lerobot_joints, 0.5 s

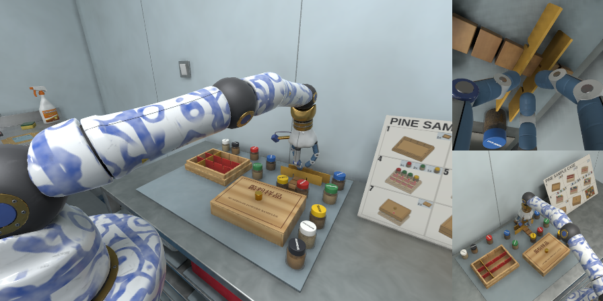R joints 16 76 35 31 -35 67 0, 760 -87 924, 20 0 -98, 98 2 20, 19, tips 0 -17 146, 15 9 147, -15 9 147. Torso joints 591. Base. Camera 69 -336 1282, 69 61 -39, 65 -76 -5
{"j1.pos": 16.3, "j2.pos": 75.9, "j3.pos": 34.9, "j4.pos": 30.7, "j5.pos": -34.6, "j6.pos": 67.3, "j7.pos": 0.0, "grip.pos": 13, "thumb_x.pos": 0.0, "thumb_y.pos": -17.3, "thumb_z.pos": 146.4, "index_x.pos": 14.9, "index_y.pos": 8.8, "index_z.pos": 146.8, "middle_x.pos": -15.1, "middle_y.pos": 8.7, "middle_z.pos": 146.8, "t1.pos": 590.9, "forward.pos": 0.0, "left.pos": 0.0, "turn_left.pos": 0.0}

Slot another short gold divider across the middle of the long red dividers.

{"j1.pos": 16.3, "j2.pos": 77.0, "j3.pos": 34.5, "j4.pos": 31.5, "j5.pos": -34.7, "j6.pos": 65.4, "j7.pos": 0.2, "grip.pos": 13, "thumb_x.pos": 0.0, "thumb_y.pos": -17.9, "thumb_z.pos": 146.4, "index_x.pos": 15.5, "index_y.pos": 8.8, "index_z.pos": 146.9, "middle_x.pos": -15.7, "middle_y.pos": 8.6, "middle_z.pos": 146.6, "t1.pos": 590.9, "forward.pos": 0.0, "left.pos": 0.0, "turn_left.pos": 0.0}
